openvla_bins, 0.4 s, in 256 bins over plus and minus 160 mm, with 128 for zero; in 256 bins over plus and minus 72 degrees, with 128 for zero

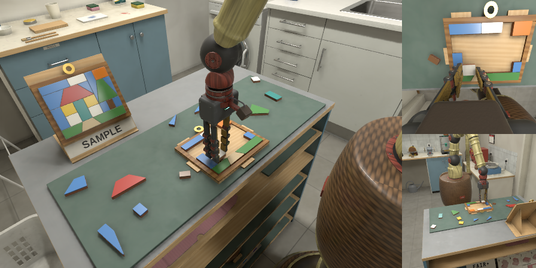R 48 43 711, 3 77 64, 72 -46 52, 34. Camera 545, -4 -77 -63

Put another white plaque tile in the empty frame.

129 133 133 128 128 128 59
